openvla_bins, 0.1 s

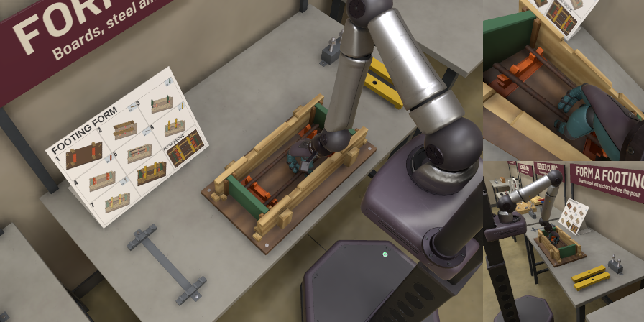R 183 29 1481, 15 63 76, -74 -44 52, 23, tips 16 28 124, 24 66 125, 6 66 126, -10 40 63, -21 39 58. Base. Camera 2154, -1 -52 -85

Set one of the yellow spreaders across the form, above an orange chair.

128 127 126 128 128 128 61 128 128 128 128 128 128 128 128 128 128 128 129 128 128 128 128 128 128
